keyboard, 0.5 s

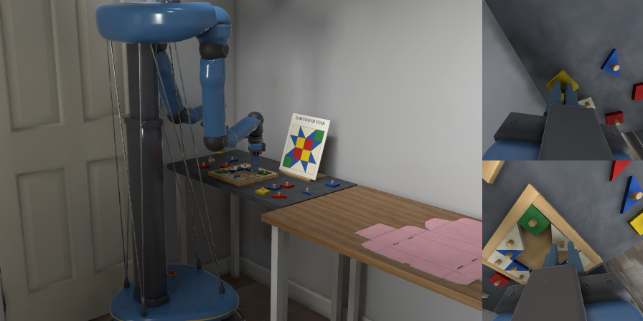R 63 748 2648, 0 100 1, 12 0 -99, 21. L -114 757 3068, 0 100 0, 16 0 -99, 11. Base. Camera 810, 0 26 97, 100 0 0

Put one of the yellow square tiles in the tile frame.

R> d24 r2 s40 q10 z5 L> d37 r16 s98 e7 x11
